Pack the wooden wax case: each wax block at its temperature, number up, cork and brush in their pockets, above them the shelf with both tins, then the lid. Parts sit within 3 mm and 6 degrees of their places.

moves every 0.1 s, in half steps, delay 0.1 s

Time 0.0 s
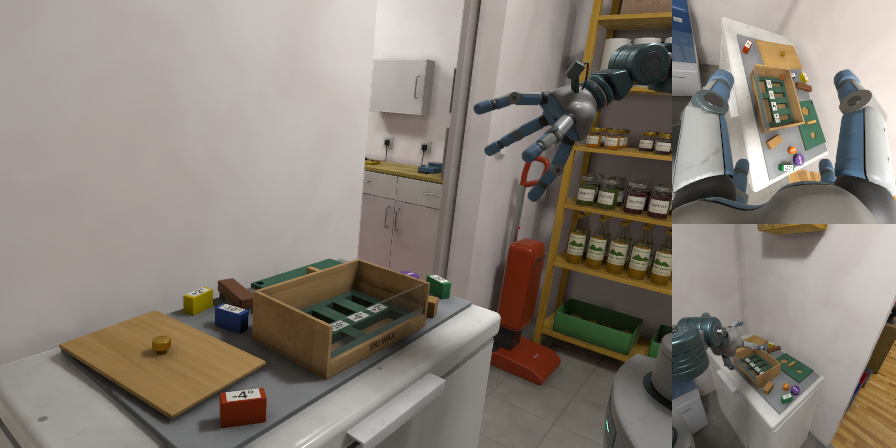C515 R582520474422562495498506600160t500407658i593500658m500593658r407500658e677492434

hold
B505500500
B517500500
B532500500
B544500500
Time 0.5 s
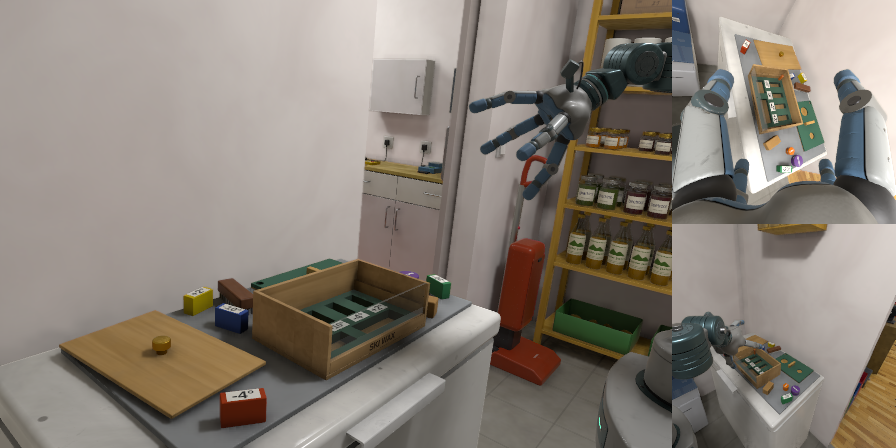C515 R578520476421562495498506600160t500407658i593500658m500593658r407500658e674492435

B552500500
B554500500
B550500500
B541500500
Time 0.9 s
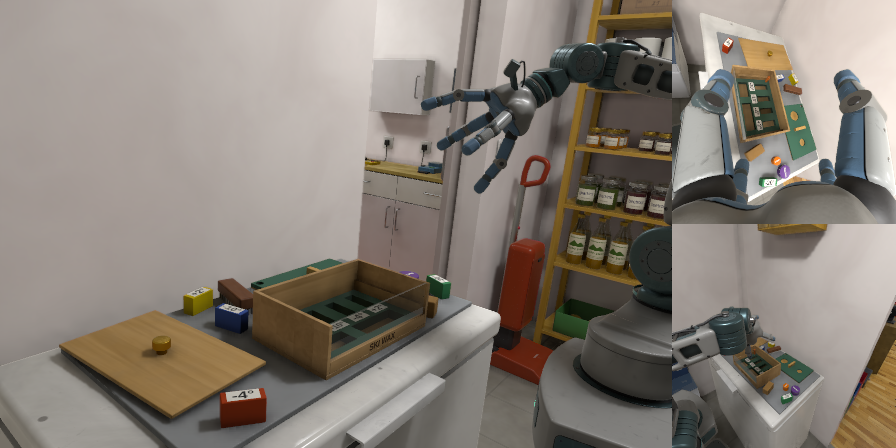C515 R558520488422562495498506600160t500407658i593500658m500593658r407500658e656492446

B528500500
B513500500
hold
hold
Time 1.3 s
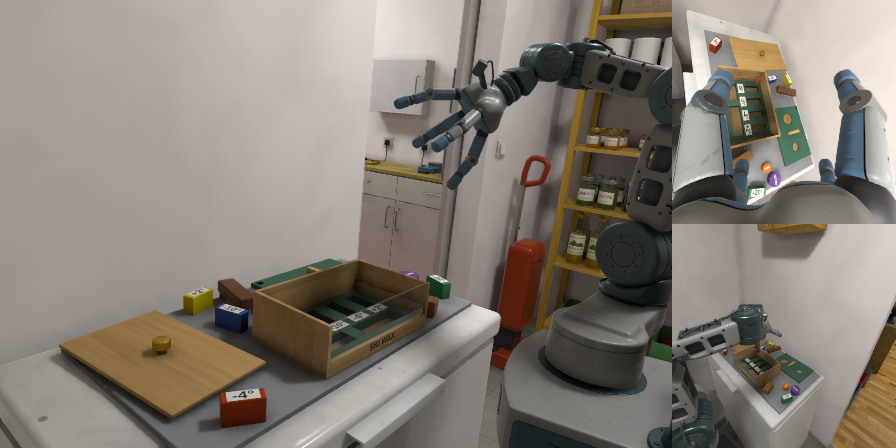C515 R549520493422562495498506600160t500407658i593500658m500593658r407500658e644492453

hold
hold
hold
hold
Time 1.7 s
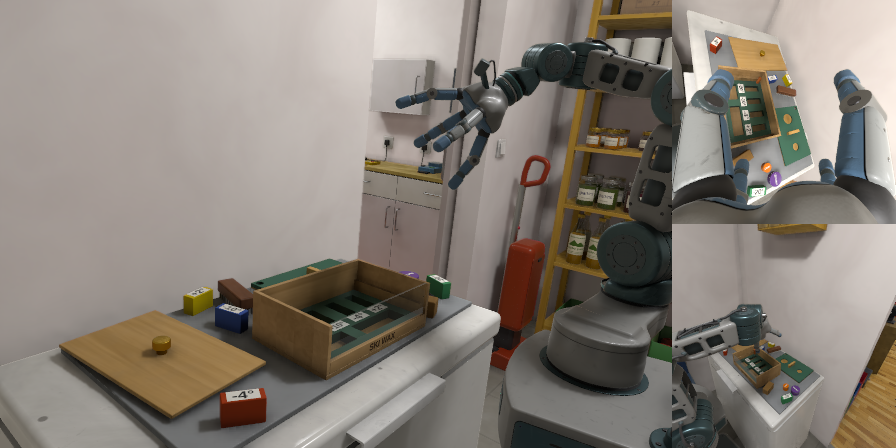C515 R550520493422562495498506600160t500407658i593500658m500593658r407500658e645492453

R506518510499500497500t500511500i490500500m500490500r510500500
R512538523499502495500t500512500i488500500m500488500r512500500
R520556534500504488500t500511500i489500500m500489500r511500500
R523568541499506481500t500510499i490500499m500490499r510500499
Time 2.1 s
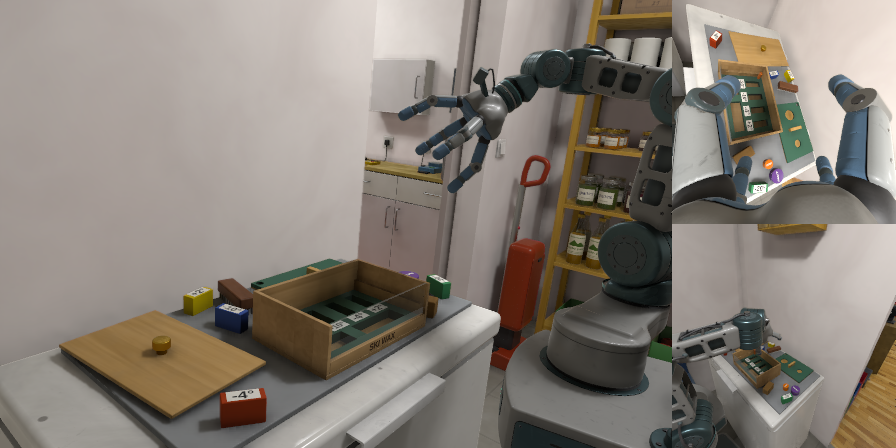C515 R552525496423564495499507600147t500417658i584500658m500584658r416500658e644492453

R524576546499508474500t500511500i489500500m500490500r510500500
R527580550499510469500t500511500i489500500m500489500r511500500
R526580547498512467500t500512500i489500500m500489500r511500500
R524578546499512465500t500511500i489500500m500489500r511500500
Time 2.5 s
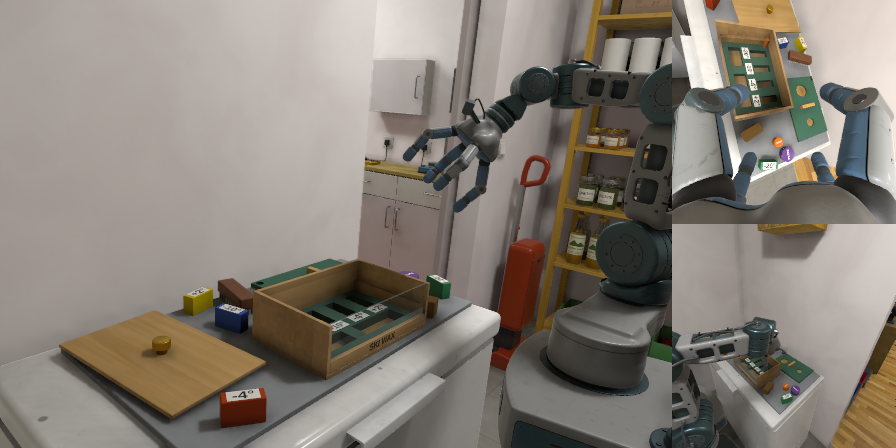C515 R558542506436577498506507600122t500430658i571500658m500572658r428500658e642492457

R524576546499512465500t500511500i489500500m500489500r511500500
R524574546500514463500t500512500i489500500m500489500r511500500
R524576546502514464500t500512500i489500500m500489500r511500500
R523578545504514465500t500512500i488500500m500488500r512500500
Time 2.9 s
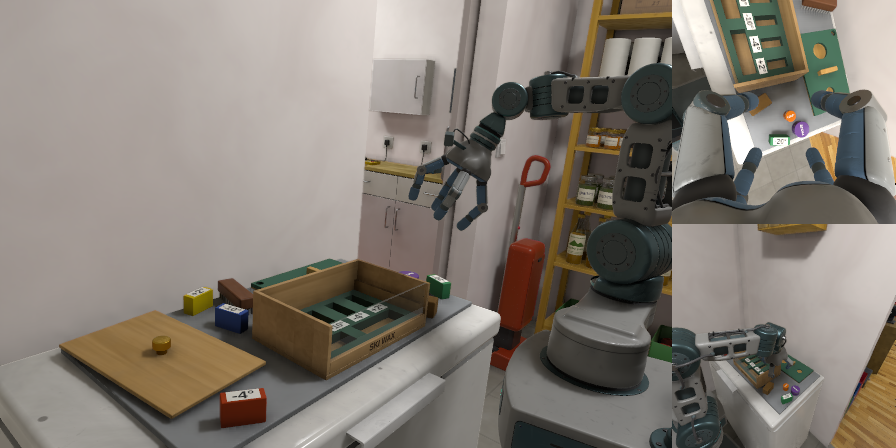C515 R563558516458591502517506598094t500445658i559500658m500559658r441500658e638492463

R526580547504514468500t500512500i488500500m500488500r512500500
R525582549506514469500t500511500i488500500m500488500r512500500
R524580546506512473500t500506500i488500500m500488500r512500500
R519576539505510480500t500503500i494500500m500494500r506500500
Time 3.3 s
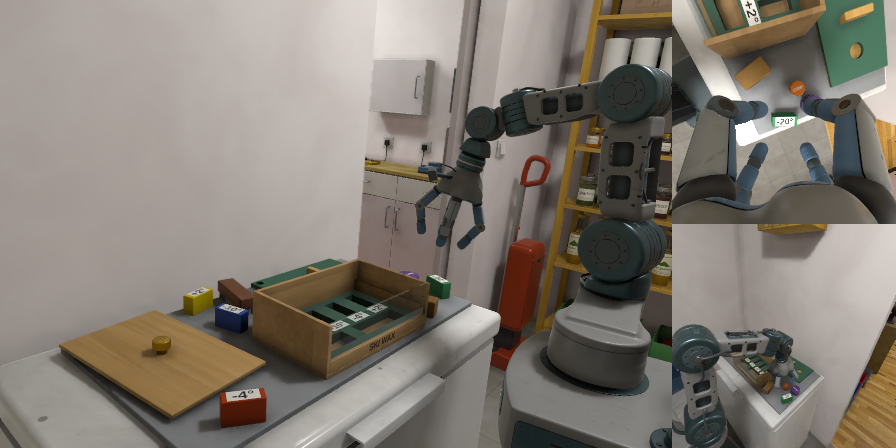C515 R569576526480598507526499596066t500460658i545500658m500545658r455500658e630493470

R515568530504506489500t500502499i498500499m500498499r502500499e475512532
R510558519503502495500t500501500i498500500m500498500r502500500
R506534510
Ri498500500m500498500r502500500
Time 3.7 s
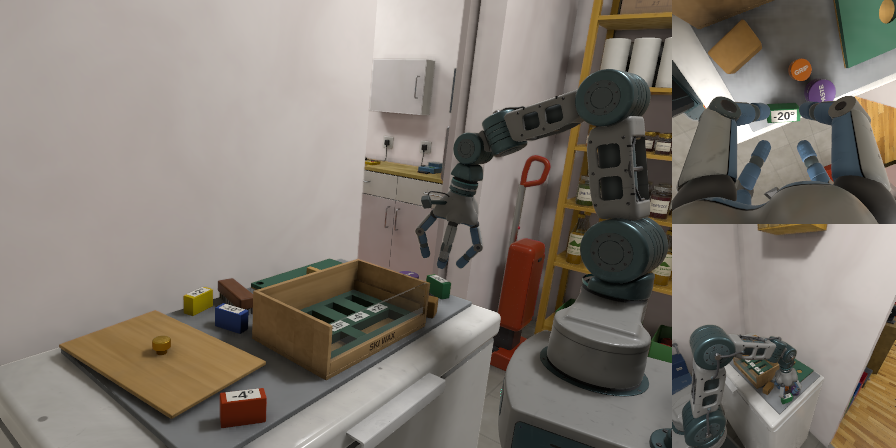C515 R573590532488599508529496596059t500462657i540500658m500540658r460500658e624495477

hold
hold
hold
R498516499
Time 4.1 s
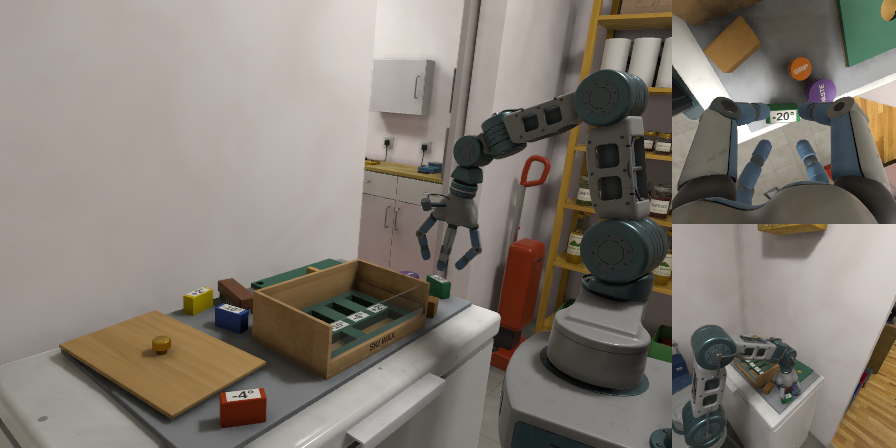C515 R573590532487599509529495595058t500462658i539500658m500539658r461500658e624495477

R500534500
R499546502
R499546502
R500540500
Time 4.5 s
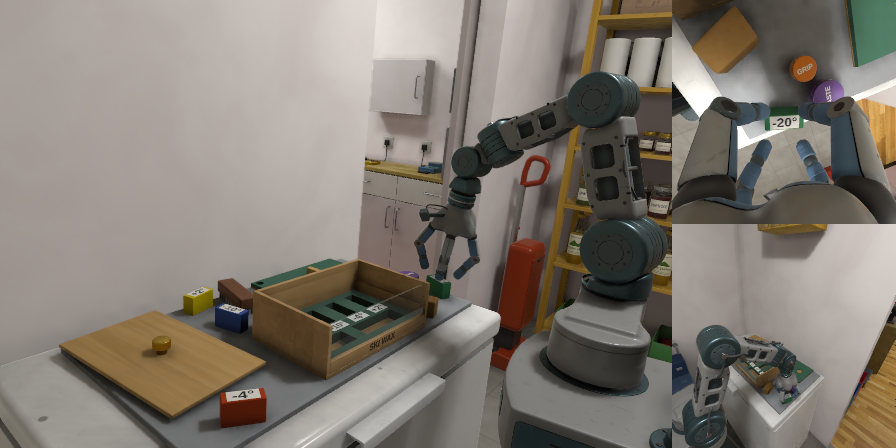C515 R573597532487599509529495595058t500462658i539500658m500539658r461500658e622496479

R502530501t500506500i495500500m500495500r505500500
R502520501
R500512500t500506500i495500500m500495500r505500500
Rt500506500i495500500m500495500r505500500
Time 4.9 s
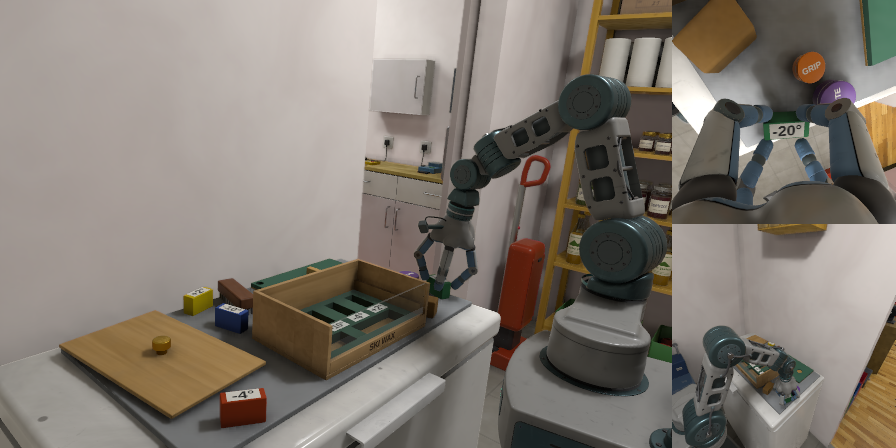C515 R573603532487599509529495595049t500467658i535500658m500535658r465500658e620497482

Rt500506500i495500500m500495500r505500500
Rt500506500i495500500m500495500r505500500
Rt500501500i495500500m500495500r501500500
Rt500503499i498500499m500498499r503500499
Rt500507497i492500497m500491497r510500497
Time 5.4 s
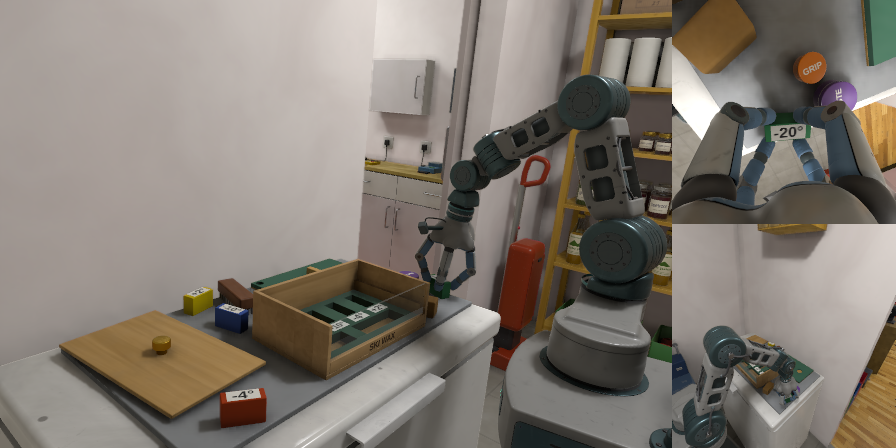C515 R573604532487599509529495595040t500472658i530500658m500531658r468500658e620497482

R500496500t500512495i485500493m500485493r517500493
R500478500t500514494i481500492m500480491r520500491
R500454500
R499430497503498499500i483500493m500482493
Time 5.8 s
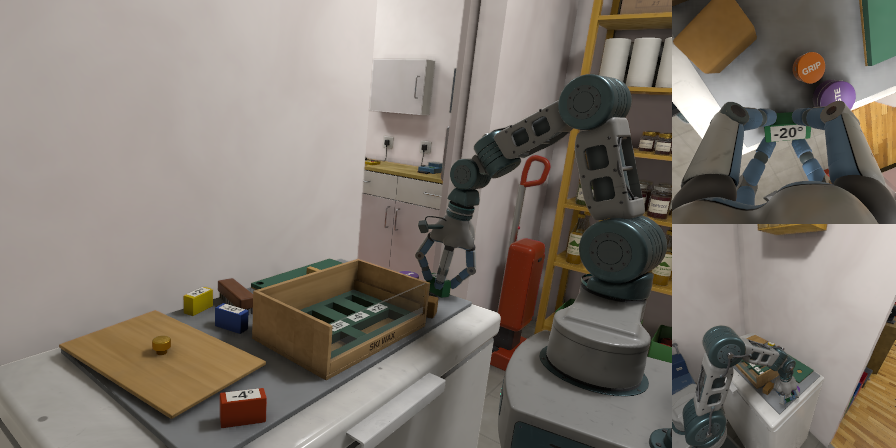C515 R573602532487599509529495595036t500473657i528500657m500529657r470500657e620497482

R492414493506498501500
R478406478512496502500
R462410462515494502500
R441432446516492504500
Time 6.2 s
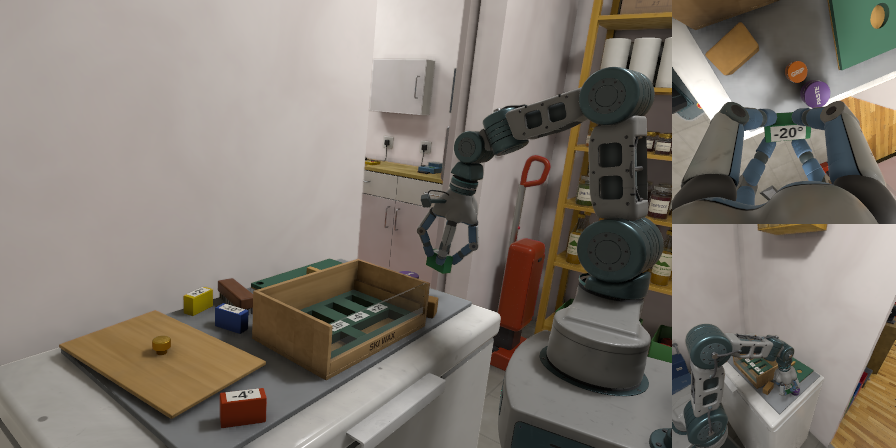C515 R571585531486598514528491596036t500473657i528500657m500529657r470500657e626493473

R426456432515492506500
R418476426514492508500
R415486424508490509500
R415490424504488509500
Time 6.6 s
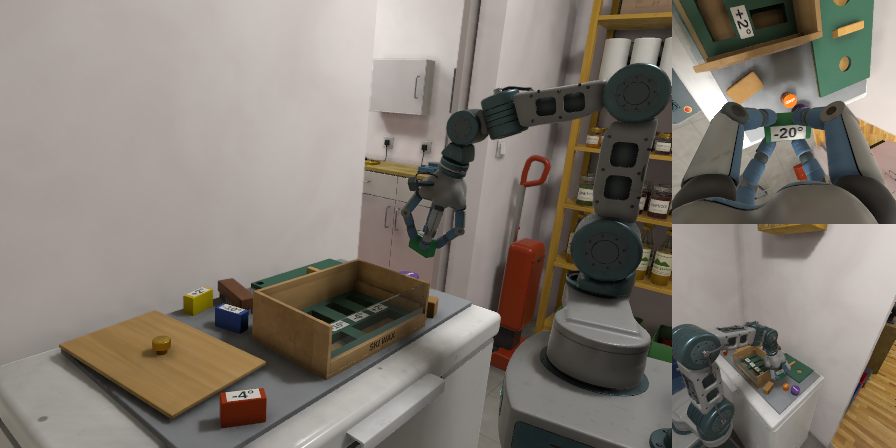C515 R556574517481595524523481595036t500473657i528500657m500529657r470500657e629492467

R415488424501488510500
R415488424498488508500
R415488424493488508500
R415490424491486504500
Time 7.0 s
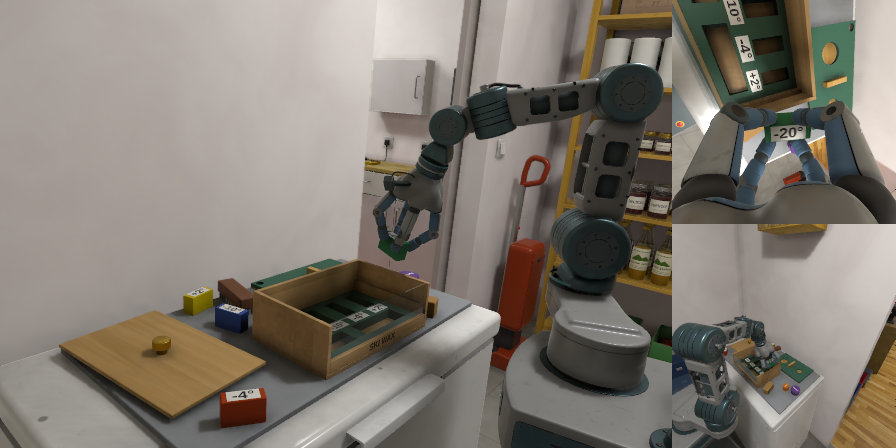C515 R538571501473593523516481597036t500473657i528500657m500529657r470500657e623492470

R415490424489486503500
R414488425488488500500
R415490426487488499500
R414496425488488498500e419512493
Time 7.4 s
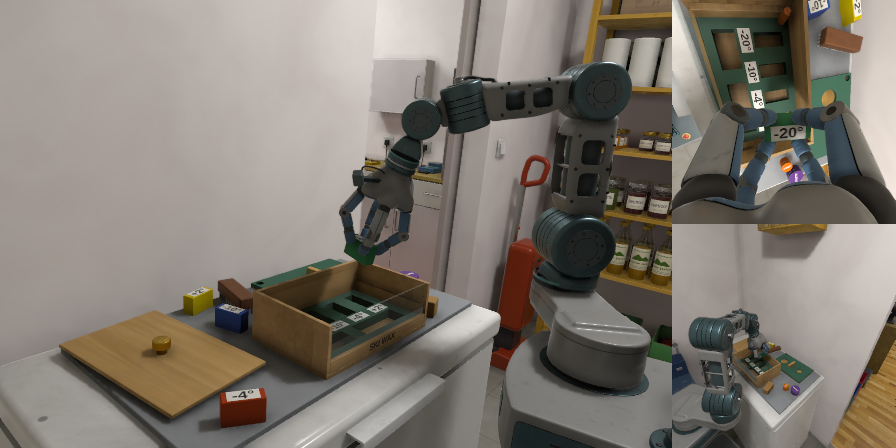C515 R520569485469594514508488599036t500473657i528500657m500529657r470500657e610492471

R415506426490490497500e411518491
R424534436491492495500
R432560450493492496500t500512495m499482492
R452580471495494497500
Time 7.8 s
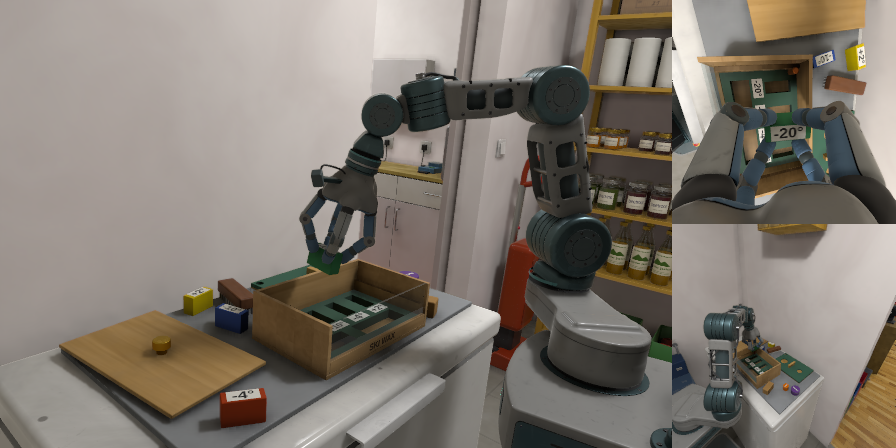C515 R502571469472596504500495600036t500473657i528500657m500529657r470500657e591496470

R473582487498496499500
R486574497
R493558501
R497532501
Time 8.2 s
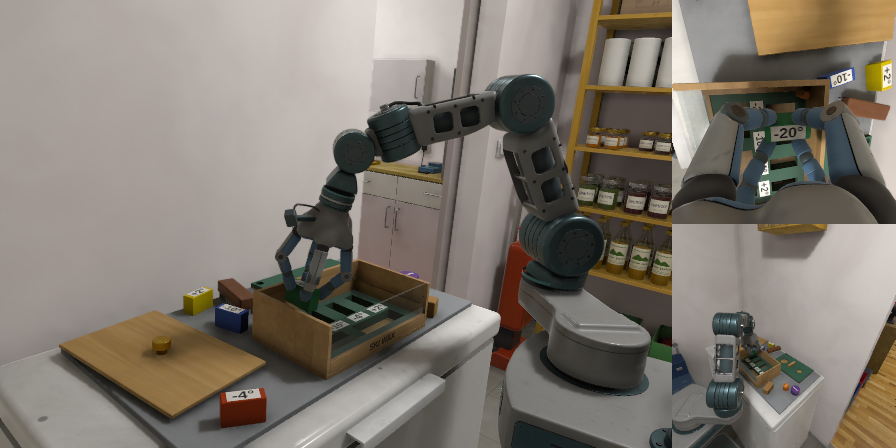C515 R494588465474597502497497600036t500473657i528500657m500529657r470500657e579500468

R502512501
hold
Ri484499493m499482492r519499492
R499500502i484499493m499482492r519499492
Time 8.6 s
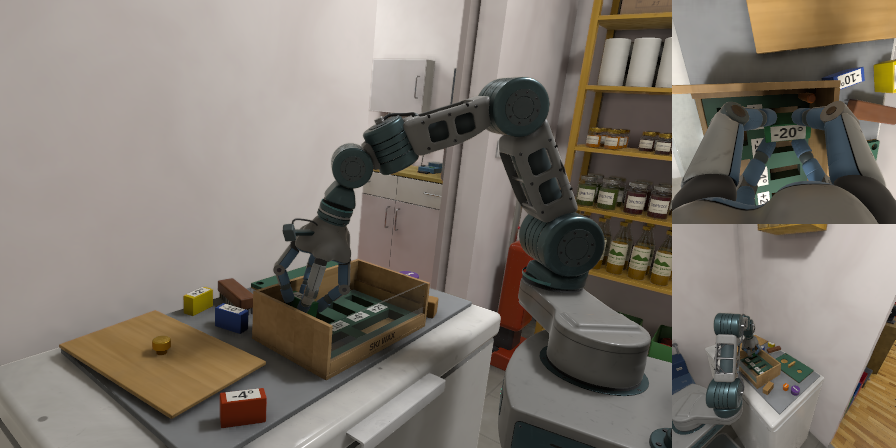C515 R494592465474596502497497600036t500473657i528500657m500529657r470500657e578501468

R496506500i484499493m499482492r519499492
R494512499501500498500i484499493m499482492r519499492
R494518499i484499493m499482492r519499492
R496520500501500498500i484499493m498482492r519499492
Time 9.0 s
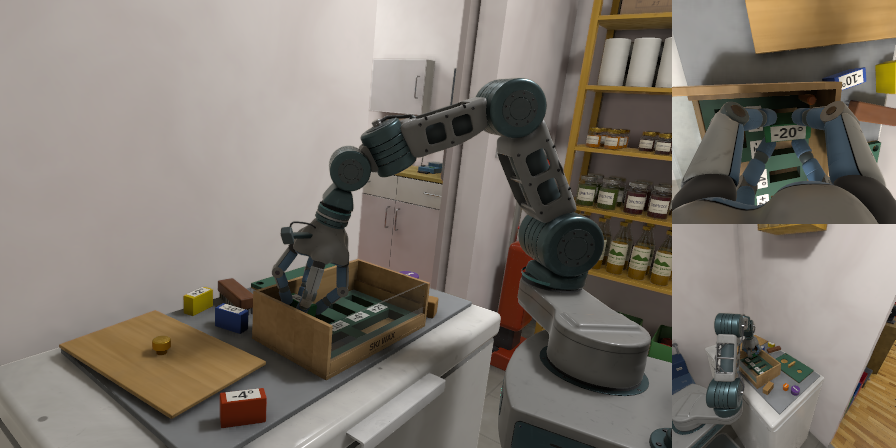C515 R493594465474597502497497600036t500473657i528500657m500529657r470500657e576501468

R500518500i484499493m498482492r519499492
R500518500i484499493m498482492r519499492
R500518500i484499493m498482492r519499492
R500518500t500509496i488499495m499486494r514499494
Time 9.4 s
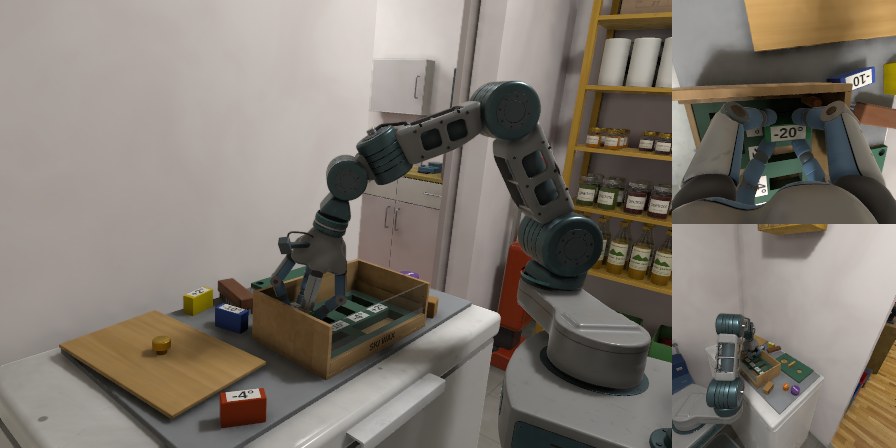C515 R493598465475597502497497600036t500473657i528500657m500529657r470500657e574502468

R500510500t500503499i496500498m500495498r505500498
R500504500t500499500i501500500m500501500r499500500
Rt500497500i503500500m500503500r497500500
Rt500495500i505500500m500505500r495500500
Rt500492500i507500500m500507500r494500500
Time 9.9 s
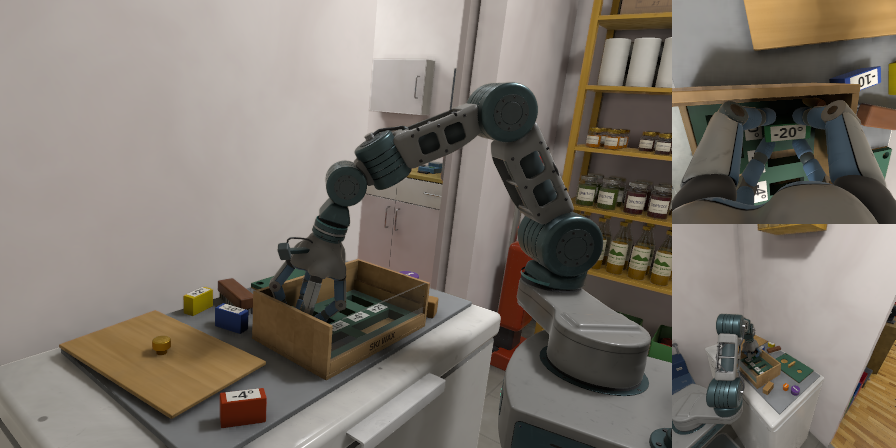C515 R493600465475597502497497600040t500471657i530500657m500531657r468500658e573503468

Rt500492500i507500500m500506500r494500500
Rt500496500i503500500m500502500r499500500
Rt500499500
Rt500501500m500499500
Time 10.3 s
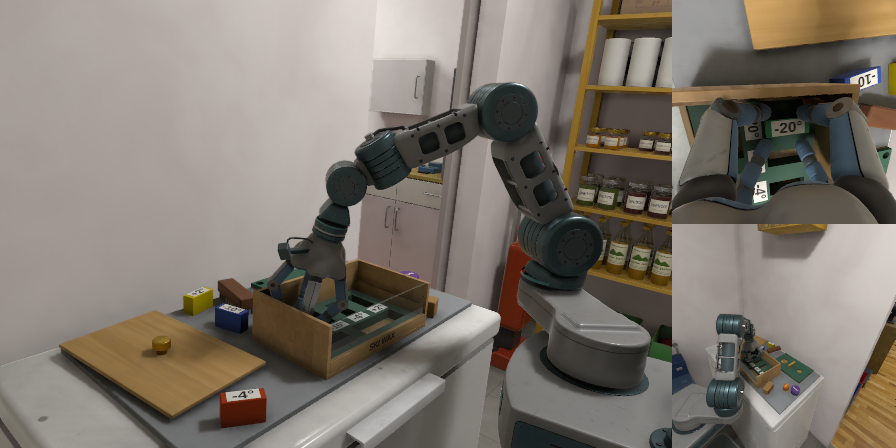C515 R493600465475597502497497600054t500463657i536500657m500537657r464500657e573503468

hold
Rt500501500
hold
R500496500
R504474500
R507448499
R509424500502500501500
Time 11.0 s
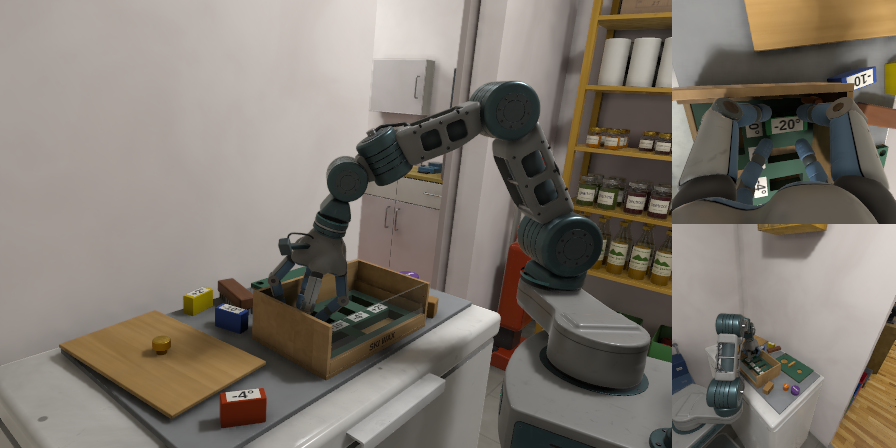C515 R493596465475597502497497600053t500464657i536500657m500536657r464500657e574502468

R505412503503498502500t500497500i502500500m500502500r498500500
R481410510508492507500
R451424518510486510500t500498500r498500500
R418462522511480509500e450520499
